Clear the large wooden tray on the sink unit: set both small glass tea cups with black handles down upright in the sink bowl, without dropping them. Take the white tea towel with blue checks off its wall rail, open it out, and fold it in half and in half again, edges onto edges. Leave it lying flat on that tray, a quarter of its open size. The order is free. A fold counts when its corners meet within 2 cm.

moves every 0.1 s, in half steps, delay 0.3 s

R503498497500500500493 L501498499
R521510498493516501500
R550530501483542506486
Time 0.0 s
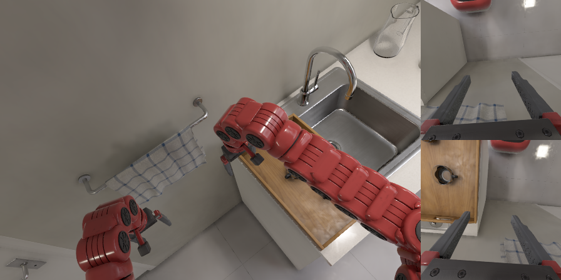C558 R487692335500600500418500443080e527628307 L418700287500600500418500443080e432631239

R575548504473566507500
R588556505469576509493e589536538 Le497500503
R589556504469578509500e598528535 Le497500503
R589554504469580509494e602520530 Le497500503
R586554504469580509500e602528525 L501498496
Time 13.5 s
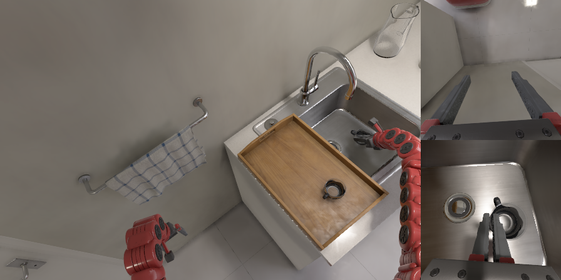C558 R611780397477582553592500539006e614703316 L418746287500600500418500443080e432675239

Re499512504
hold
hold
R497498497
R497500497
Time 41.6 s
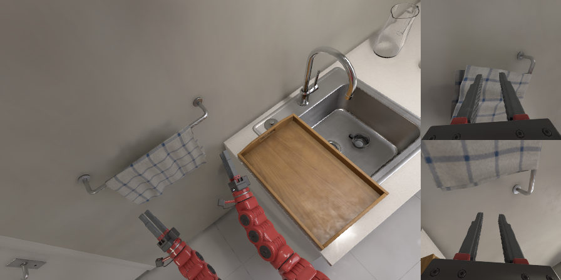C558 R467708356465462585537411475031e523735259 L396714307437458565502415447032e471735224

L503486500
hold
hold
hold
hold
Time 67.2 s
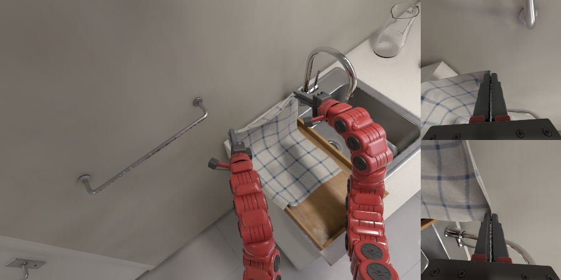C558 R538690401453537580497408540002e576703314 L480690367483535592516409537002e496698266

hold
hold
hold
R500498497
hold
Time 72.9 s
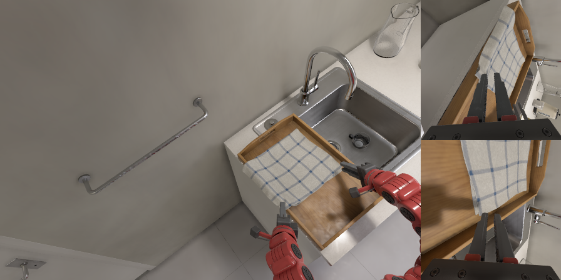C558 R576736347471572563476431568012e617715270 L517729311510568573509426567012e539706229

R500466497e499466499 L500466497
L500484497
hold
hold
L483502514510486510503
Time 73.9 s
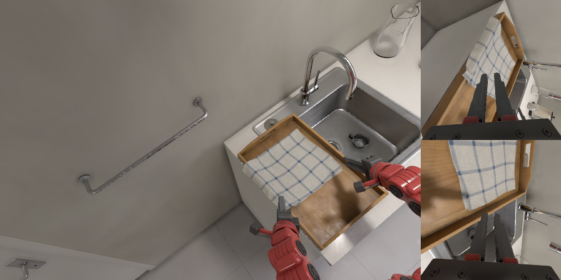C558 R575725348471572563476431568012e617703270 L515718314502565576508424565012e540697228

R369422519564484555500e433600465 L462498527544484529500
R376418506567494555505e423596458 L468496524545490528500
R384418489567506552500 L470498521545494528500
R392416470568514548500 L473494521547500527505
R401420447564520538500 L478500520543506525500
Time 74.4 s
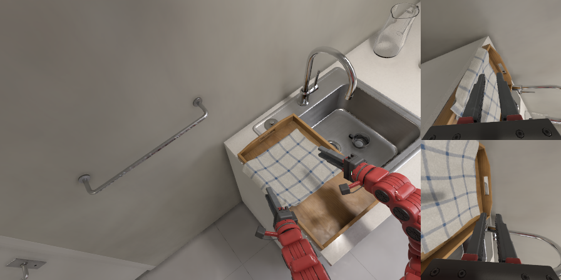C558 R553715354444539573491410542016e608719267 L506719321475544587513413548021e540714221

R413424431558524529504e341600433 L477498517540510522500
R427432426550530524500e326584423 L480500517537514520500
R440444424543534520500e323562415 L479496519537518520504
R451468432533536518500e327540408 L478502520535524518500
R459494445521536515505 L476512521531528517500
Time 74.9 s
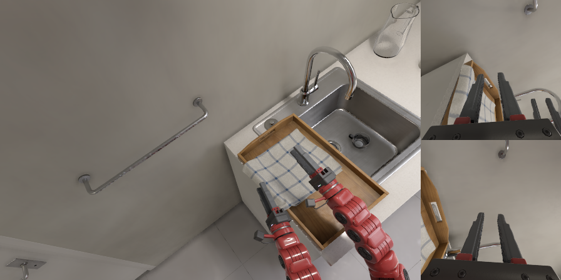C558 R528697349447478582525404491025e583740256 L499719327469506595533407516026e533731216

R462518456514534511500 L473516521527532513500
R467532462509534508500 L472520523521536510505
R473540465506536506500 L466524523514540508500
R477548466501538504504 L462524524510542507500
R481550465500538503500 L453532524501544501500
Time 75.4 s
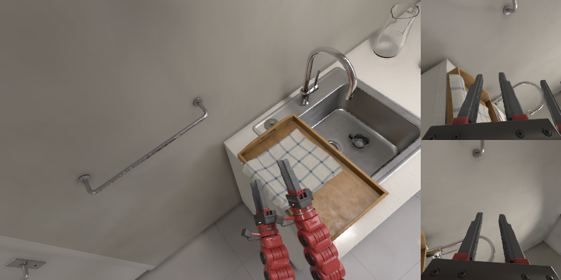C558 R518691336474454585531413462030e547748236 L495720332486479597544411487030e511747218

R484556462499538501500 L446536526494546497504
R487558459494540500500 L441536526486546492500
R491560458493540499505 L437534524480546486500
R491564455490540499500e449478475 L448524524474546478500
R493568451486542497500e459492485 L465506524469546469505
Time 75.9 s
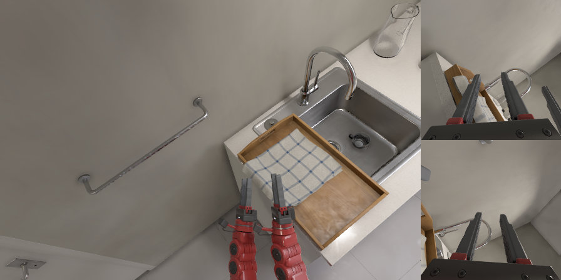C558 R512702328499453588521414454034e527742221 L487727338517472595539414468039e478749224

R495574445482544496500e465500490 L490496524463544461500e484420585
R498580442477546492504e467504496 L511486523462540454500
R497584435473546487500e469508500 L521486515469530461500
R498586431469546483500e468506507 L518490507481518476500
R500570443473536485500e473504510 L513496501491508492500
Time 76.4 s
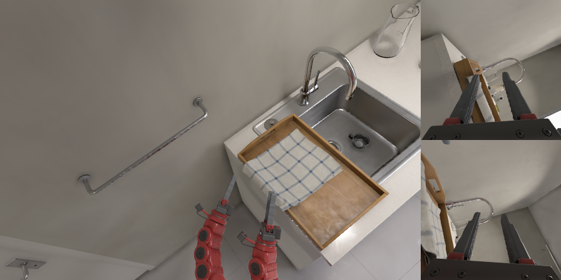C558 R510714319522459588508411456039e516737214 L477732343543482588516405473044e463733238

R503542466483522492500e483502511
hold
hold
R506500503500502500500
R504500501
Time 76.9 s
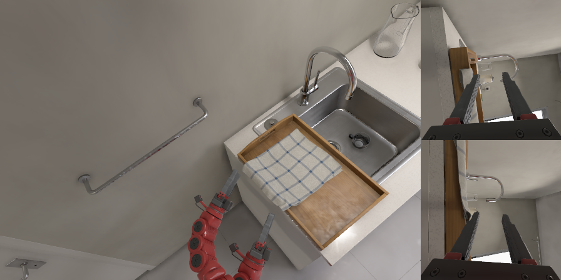C558 R508731305546472584487404475043e510737213 L480731346555486583492401488044e464725247

hold
hold
R506500500
R506502500
hold
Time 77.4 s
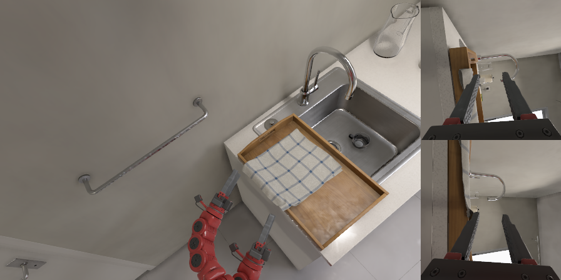C558 R508732305547473584487404476043e510738214 L480731346555486583492401488044e464725247

hold
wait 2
R501504499e499508504 L503504497e503504503
R501518499e499522504 L503518497e503518503
R501538499e499540504 L503538497e501536504
R503552500e500554506 L501552499e499548504
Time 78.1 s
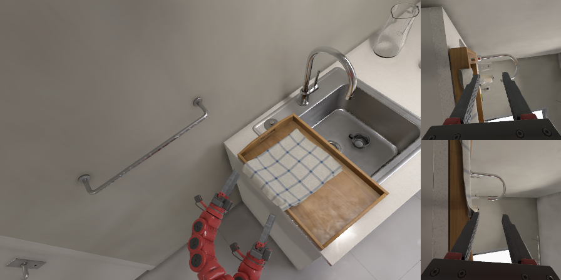C558 R509733305548473584487404476043e510738214 L480731346555486583492401488044e464725247

R503560500e501560507 L501560499e499554504
R501558499e500558506 L501556499e499552504
R501546499e499550501 L501546499e499550501
R501528499e499536499 L501526499e500538500
Re499520499
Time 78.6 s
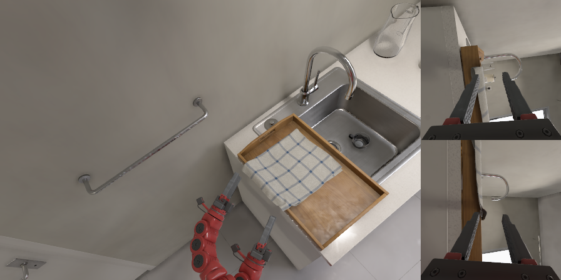C558 R509741305548473584487404476043e510746214 L480739346555486583492401488044e464733247

hold
hold
hold
hold
R501492507500500500503 L506496503500500500506
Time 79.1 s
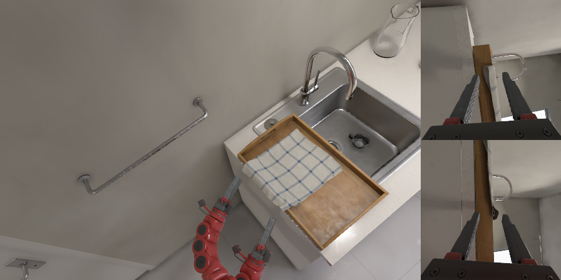C558 R509748305548473584487404476043e510753214 L480745346555486583492401488044e464740247

R503484517500500500504 L511492506500500500512
R504480524 L516490510
R504480527 L517490511500500500511
R503480525500500500500 L517490511
R503480525 L516490513
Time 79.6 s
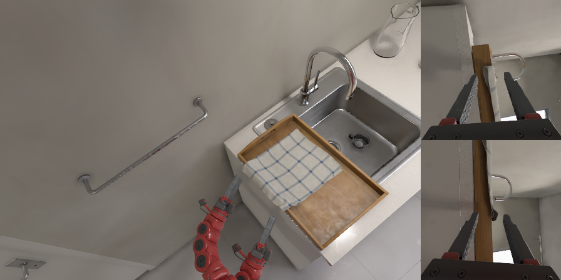C558 R509747306548473584486404476048e510753215 L481745347554486583492401488051e465740247

R509482525 L517492517
R514486525500500500503 L520492522
R519488527 L520492525
R519488527 L520492525
R513490518 L516492518
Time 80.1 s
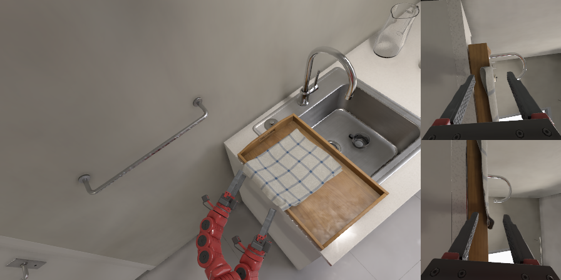C558 R510742313548473583486404476047e509751218 L484743351555486583492401488062e467738250

hold
R501494501e503506503 L503490500
R500490497e503506500 L500482497
R500486497e501506501 L500474497
R501486499500500500495e501502501 L500474497499500499491
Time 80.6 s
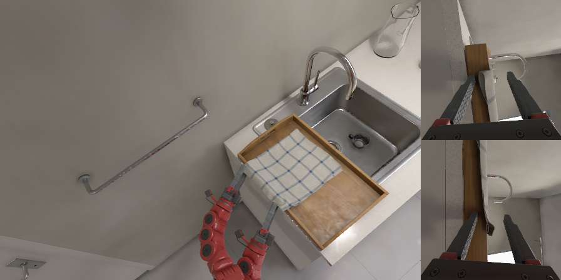C558 R513741317548473583486404477050e509751221 L487742355555486583492401488062e468736255

L501488499
R501494499500500500492 L501502499500500500485
R500500500 L501508499
R500502500 L503506500500500500493
R501502499
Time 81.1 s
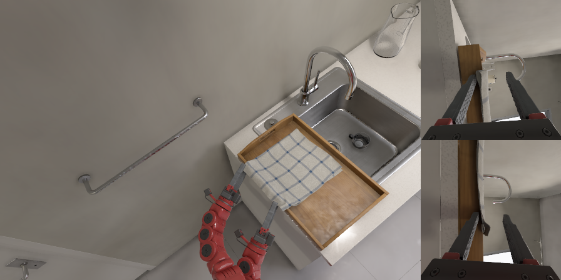C558 R513739317548473583486404477042e510752220 L487739355555486583492401489051e469735254

R501502499
hold
R501500499500500500497
hold
hold
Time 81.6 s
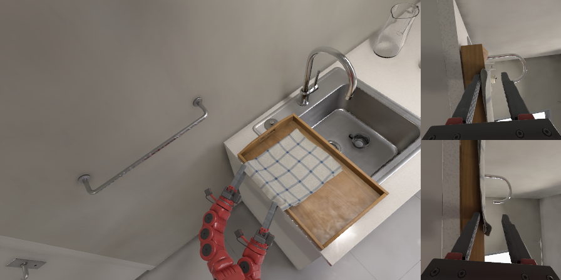C558 R513740318548473584486404477042e510752221 L487740355555486583492401489040e469735255

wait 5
R500496497
hold
hold
hold
R503494500501500501490 L503496497500498503490
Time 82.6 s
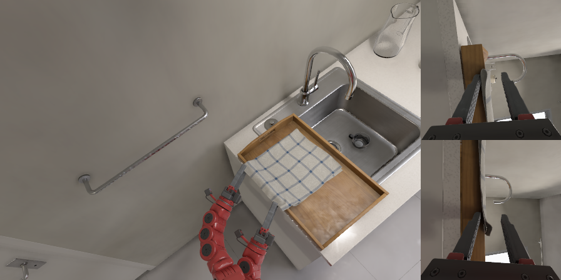C558 R513740318548473584486404477039e510752221 L487740355555486583492401489040e469735255

R504494501503500500483 L503496497500498503482
R506500503 L504502499
R506506503500500500491 L503508500500500500493
R503512503 L503512500
R503512503 L503514500
R501510501
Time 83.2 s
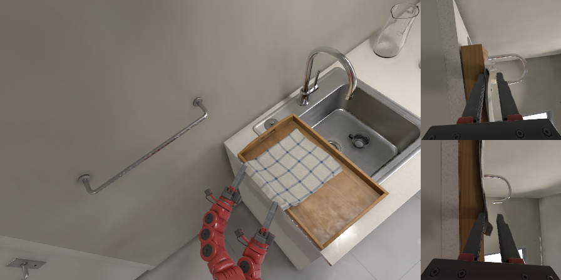C558 R513739318548472583486404476022e510753221 L487740355554487583493401489022e469735254

R503504500
hold
R501498499500500500486 L503498497501500501493
L501498499501500501493
L501498499500500500493
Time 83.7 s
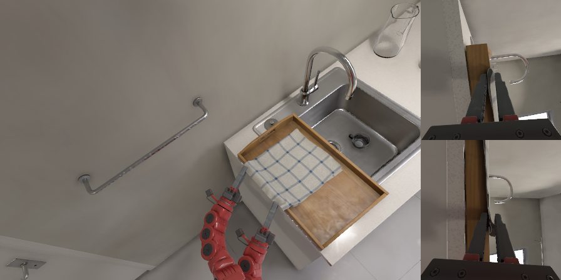C558 R513742319548473583487404476014e511754222 L488743356554487583493401489015e469736255

L500496497500500500495
hold
hold
hold
hold
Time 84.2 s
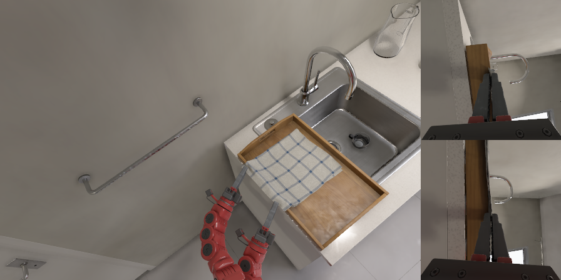C558 R514742319548473583486404476002e511754222 L488743356554487583493401489003e469736255

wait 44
L501498499500500500510
hold
hold
hold
hold
hold
L503498497500500500487
hold
hold
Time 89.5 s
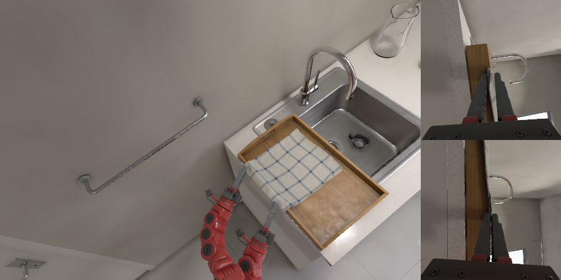C558 R514742319548473583486404476002e511754222 L488743356554487583493401489013e469736255

hold
hold
L501498499
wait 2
R501494499 L501494499
R501482499e499486501 L501482499e501482504
R501466499e499470501 L501466499e501466504
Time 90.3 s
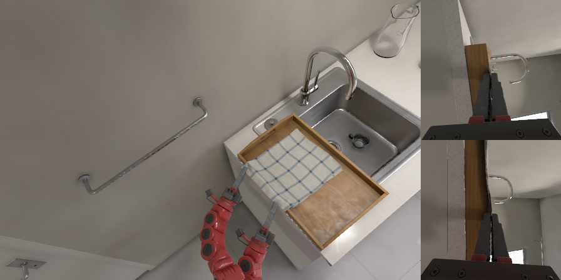C558 R514742319548473583487404476002e511754222 L488743356554487583493401489003e469736255

R501450499e499456501 L503448497e503452503
R503440497e499448501 L501438496e501446501
R500442497e499448501 L500440497e500446500
R500446497e500450503 L500444497e499448501
R500448497e500450503 L501446499e499448501
